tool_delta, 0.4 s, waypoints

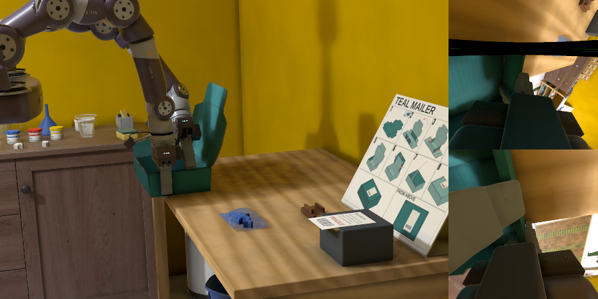R -178 522 1940, 1 100 -1, 27 -1 -96, 13. L -110 462 1962, 19 76 -62, 21 -65 -73, 0. Base. Camera 1322, -1 21 98, 100 4 0

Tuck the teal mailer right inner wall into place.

R500500502501500499499 L500491510502500499501 B500500500
